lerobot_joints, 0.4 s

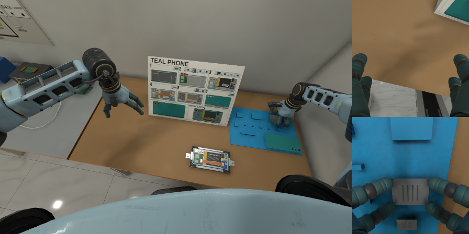R joints 65 61 -106 46 110 -55 -3, 441 -573 7, -1 0 -100, 96 -28 -1, 39, tips 19 -28 112, 19 28 112, -19 27 112, -19 -28 112. L joints 70 44 -77 104 -104 93 -31, 462 159 189, 0 0 -100, 0 -100 0, 112, tips 19 66 131, 19 -66 131, -19 -66 131, -19 66 131. Torso joints 781. Base. Camera 122 -9 666, 51 -6 -86, -11 -99 0
{"right_j1.pos": 65.3, "right_j2.pos": 60.7, "right_j3.pos": -106.3, "right_j4.pos": 45.6, "right_j5.pos": 109.7, "right_j6.pos": -55.0, "right_j7.pos": -3.4, "right_grip.pos": 35, "right_thumb_x.pos": 18.5, "right_thumb_y.pos": -27.5, "right_thumb_z.pos": 111.8, "right_index_x.pos": 18.6, "right_index_y.pos": 27.9, "right_index_z.pos": 112.2, "right_middle_x.pos": -18.6, "right_middle_y.pos": 27.5, "right_middle_z.pos": 111.9, "right_ring_x.pos": -18.6, "right_ring_y.pos": -27.6, "right_ring_z.pos": 111.9, "left_j1.pos": 70.3, "left_j2.pos": 43.8, "left_j3.pos": -76.9, "left_j4.pos": 104.5, "left_j5.pos": -104.1, "left_j6.pos": 92.6, "left_j7.pos": -31.3, "left_grip.pos": 100, "left_thumb_x.pos": 18.6, "left_thumb_y.pos": 66.1, "left_thumb_z.pos": 131.0, "left_index_x.pos": 18.6, "left_index_y.pos": -66.1, "left_index_z.pos": 131.0, "left_middle_x.pos": -18.6, "left_middle_y.pos": -66.1, "left_middle_z.pos": 131.0, "left_ring_x.pos": -18.6, "left_ring_y.pos": 66.1, "left_ring_z.pos": 131.0, "t1.pos": 781.3, "forward.pos": 0.0, "left.pos": 0.0, "turn_left.pos": 0.0}

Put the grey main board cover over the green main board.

{"right_j1.pos": 64.8, "right_j2.pos": 60.8, "right_j3.pos": -106.4, "right_j4.pos": 46.1, "right_j5.pos": 109.3, "right_j6.pos": -53.9, "right_j7.pos": -2.8, "right_grip.pos": 35, "right_thumb_x.pos": 18.5, "right_thumb_y.pos": -28.2, "right_thumb_z.pos": 111.9, "right_index_x.pos": 18.6, "right_index_y.pos": 28.2, "right_index_z.pos": 112.3, "right_middle_x.pos": -18.6, "right_middle_y.pos": 24.6, "right_middle_z.pos": 109.8, "right_ring_x.pos": -18.6, "right_ring_y.pos": -28.1, "right_ring_z.pos": 112.0, "left_j1.pos": 70.3, "left_j2.pos": 43.7, "left_j3.pos": -76.9, "left_j4.pos": 104.4, "left_j5.pos": -104.1, "left_j6.pos": 92.6, "left_j7.pos": -31.4, "left_grip.pos": 100, "left_thumb_x.pos": 18.6, "left_thumb_y.pos": 66.1, "left_thumb_z.pos": 131.0, "left_index_x.pos": 18.6, "left_index_y.pos": -66.2, "left_index_z.pos": 131.0, "left_middle_x.pos": -18.6, "left_middle_y.pos": -66.2, "left_middle_z.pos": 131.0, "left_ring_x.pos": -18.6, "left_ring_y.pos": 66.2, "left_ring_z.pos": 131.0, "t1.pos": 781.2, "forward.pos": -0.3, "left.pos": -0.2, "turn_left.pos": 0.0}
